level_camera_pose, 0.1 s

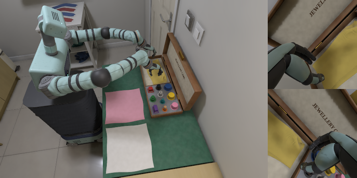R 93 776 701, 0 100 -1, 99 0 14, 36, tips 13 15 104, 18 64 105, 4 64 105. L 69 778 887, 0 100 0, -99 0 -14, 37, tips 13 -15 104, 18 -64 105, 3 -64 105. Base. Camera 883, -5 80 60, 100 7 0
R523694425500600499599500514036t500500500i500500500m500500500 L517694472500600500401500486037t500500500i500500500m500500500 B500500500

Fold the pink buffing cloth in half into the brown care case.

R523694424500600500599500514037i499500500 L517694471500600500401500486037 B500455499
